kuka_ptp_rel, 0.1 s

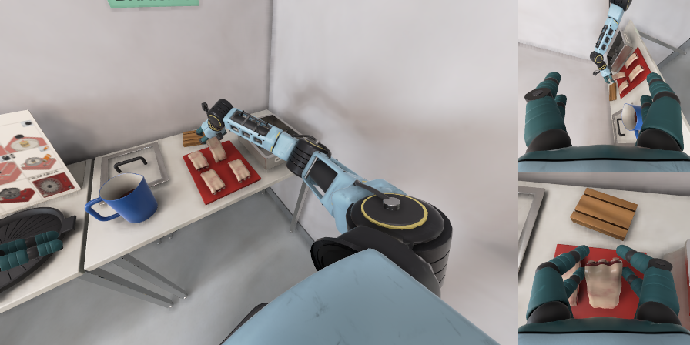R joints 62 36 -49 67 42 -61 116, 732 -306 109, 68 -3 -73, -5 -100 0, 35, tips 19 -27 130, 19 24 130, -19 34 131, -19 -34 131. L joints 29 41 2 127 106 -73 -6, 417 108 341, 23 -95 -22, -34 13 -93, 112, tips 19 66 131, 19 -66 131, -19 -66 131, -19 66 131. Torso joints 684. Base. Camera 115 -53 535, 52 -45 -72, -65 -76 0

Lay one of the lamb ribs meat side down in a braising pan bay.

R: PTP_REL {A1 0.29, A2 1.60, A3 1.10, A4 3.70, A5 0.24, A6 -2.28, A7 0.94}
R: GRIP(34.5)
